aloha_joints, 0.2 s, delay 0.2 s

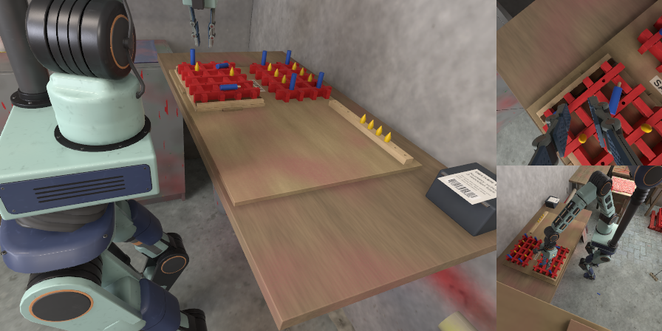R joints -62 26 -6 102 9 32 -14, 334 496 999, 16 32 -93, 90 -43 1, 30. Torso joints 362. Base. Camera 64 -506 1273, 35 73 -59, 93 -36 10
[-1.088, 0.445, -0.106, 1.786, 0.156, 0.554, -0.247, 0.22, 0.362, 0.000, 0.000, 0.000]

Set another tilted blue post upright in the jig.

[-1.239, 0.407, -0.260, 1.980, 0.130, 0.223, -0.003, 0.22, 0.362, 0.000, 0.000, 0.000]
